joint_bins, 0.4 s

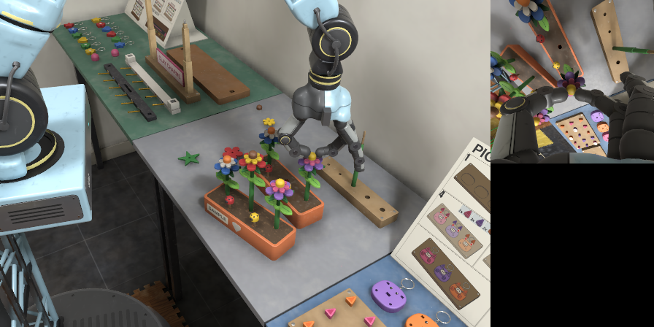R joints -13 28 -17 117 15 36 -1, 628 -5 179, 0 1 -100, 98 -22 -1, 10, tips 0 -19 158, 30 94 176, 0 14 160, -30 94 176. Torso joints 497. Camera 276 -736 794, 21 75 -63, 97 -25 2

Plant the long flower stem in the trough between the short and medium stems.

128 128 128 128 128 128 128 33 128 123 129 128 142 121 128 135 129 128 140 122 128
